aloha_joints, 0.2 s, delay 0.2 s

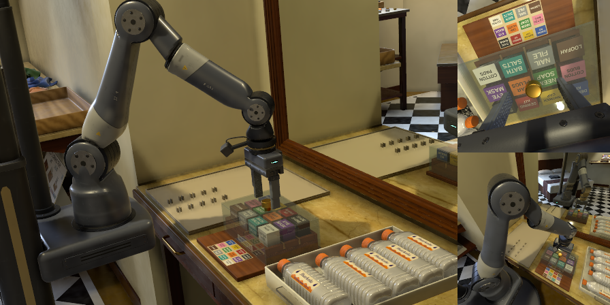R joints 39 33 93 0 54 -36, 391 -270 124, 0 0 -100, 7 100 0, 77. Torso joints 366. Base. Camera -308 -1479 700, 43 85 -31, 87 -48 -10
[0.686, 0.578, 1.627, 0.005, 0.935, -0.620, 0.70, 0.366, 0.000, 0.000, 0.000]

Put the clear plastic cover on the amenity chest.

[0.733, 0.420, 1.647, 0.005, 1.073, -0.666, 0.73, 0.366, 0.000, 0.000, 0.000]
